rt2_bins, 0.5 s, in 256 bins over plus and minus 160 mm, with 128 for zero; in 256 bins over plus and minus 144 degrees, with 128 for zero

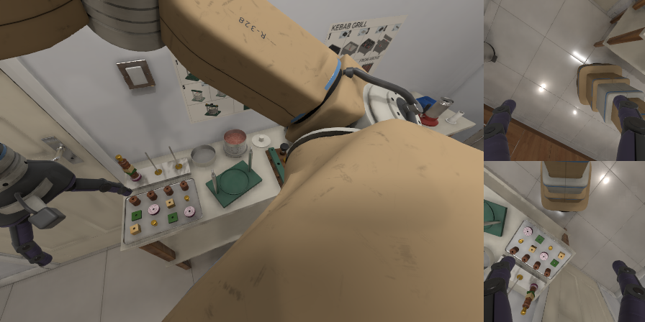R 349 7 346, 0 0 -100, 0 100 0, 126, tips 0 -74 146, 0 74 147. L 345 419 345, 0 0 -100, 0 -100 0, 126, tips 0 75 146, 0 -74 147. Base. Head -56 52. Camera 57 -59 660, 34 -52 -78, -83 -56 0

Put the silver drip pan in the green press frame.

0 154 62 95 128 126 130 0 128 128 128 128 128 128 128 128 128 128 128 128 0 128 128 128 128 128 128 128 128 128 128 128
